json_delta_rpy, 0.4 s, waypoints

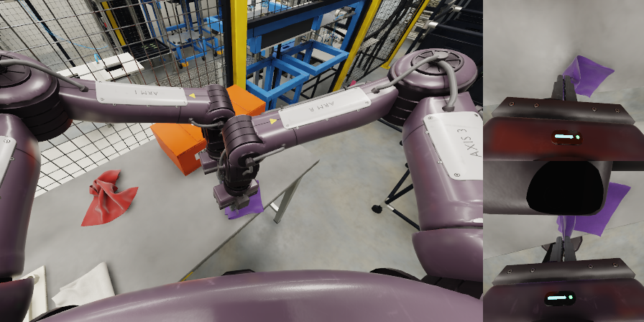R 353 -6 102, -1 10 -100, 38 -92 -9, 4. L 451 26 101, -12 2 -99, 29 -96 -5, 3. Base. Head -6 53. Camera 131 -7 621, 60 -6 -80, -10 -100 0

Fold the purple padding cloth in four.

{"right": {"position": {"x": 13.5, "y": -49.5, "z": -18.2}, "rotation": {"roll": 2.5, "pitch": 2.7, "yaw": -3.9}, "grip": 0.00}, "left": {"position": {"x": 15.7, "y": -48.9, "z": -16.8}, "rotation": {"roll": 0.2, "pitch": -0.2, "yaw": 0.0}, "grip": 0.00}, "base": {"forward": 0.0, "left": -0.1, "turn_left": 0.0}}
